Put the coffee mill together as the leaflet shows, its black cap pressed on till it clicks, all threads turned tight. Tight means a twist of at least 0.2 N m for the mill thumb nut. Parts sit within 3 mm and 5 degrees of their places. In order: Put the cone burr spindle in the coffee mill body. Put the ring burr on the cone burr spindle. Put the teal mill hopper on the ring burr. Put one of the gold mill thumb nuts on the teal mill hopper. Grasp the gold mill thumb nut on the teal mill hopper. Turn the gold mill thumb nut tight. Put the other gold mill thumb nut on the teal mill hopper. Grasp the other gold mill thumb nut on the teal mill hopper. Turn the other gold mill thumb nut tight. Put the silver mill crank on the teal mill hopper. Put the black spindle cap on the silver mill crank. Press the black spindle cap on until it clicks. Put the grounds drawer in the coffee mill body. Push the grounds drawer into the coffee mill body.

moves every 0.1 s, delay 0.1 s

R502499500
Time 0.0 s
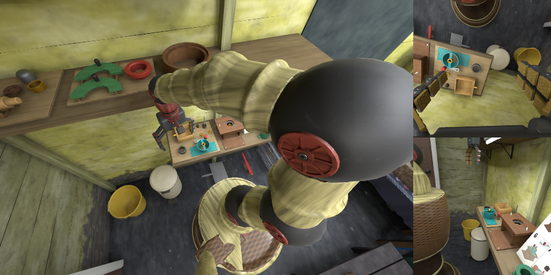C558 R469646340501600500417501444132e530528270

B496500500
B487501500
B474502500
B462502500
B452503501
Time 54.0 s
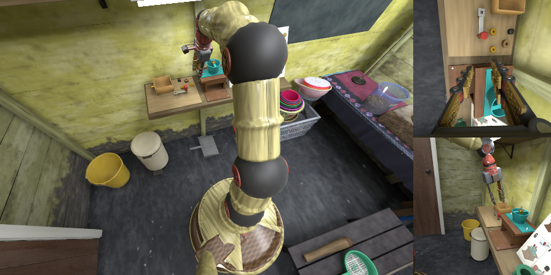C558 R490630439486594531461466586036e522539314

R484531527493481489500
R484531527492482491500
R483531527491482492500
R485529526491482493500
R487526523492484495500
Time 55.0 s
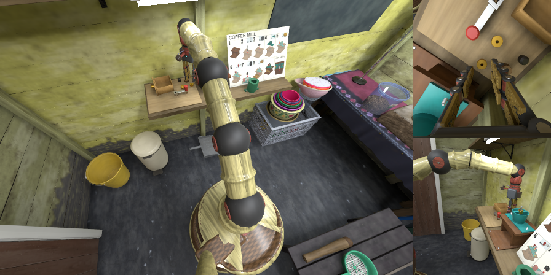C558 R477657461500600500417500555036e506580359

hold
R500505499
R501513500
R501518499
R501517499
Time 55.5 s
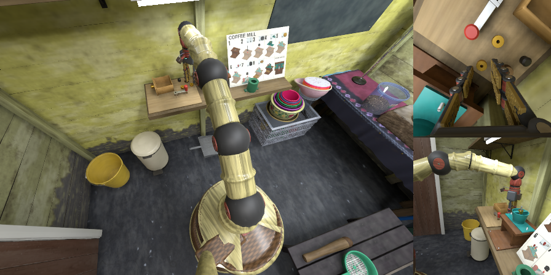C558 R477661462500600500417500556036e505581360

R501513498
R500508498
R500503498
hold
hold
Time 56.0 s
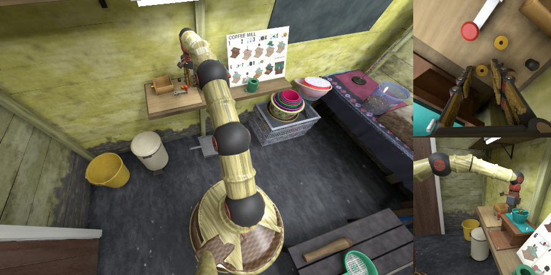C558 R478668462500600500417500555036e505583360

hold
R500498499500500500464
hold
R500498498
hold
hold
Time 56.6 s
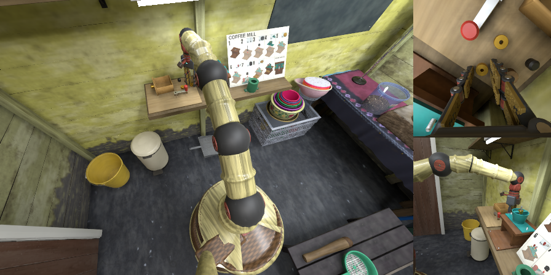C558 R478667462500600500417500556031e505583360

hold
hold
hold
hold
hold
R500489498
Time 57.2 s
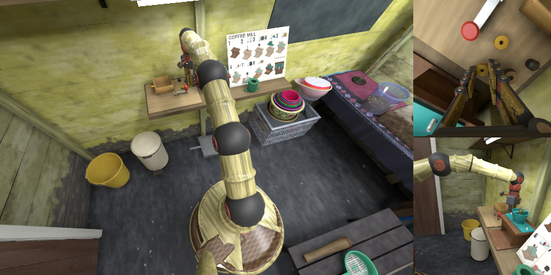C558 R478667462500600500417500556023e505583360

R500478498
R502466497
R504461495500499500500
R506455495500492500500
R508455494500482500500
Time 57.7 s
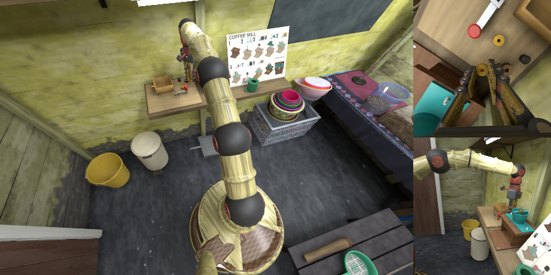C558 R478657461500600501417500555023e506579359

R508467494500469499500
R506483495500459499500
R505493496499454499500
R505496496500453499500
R505495496500453500500
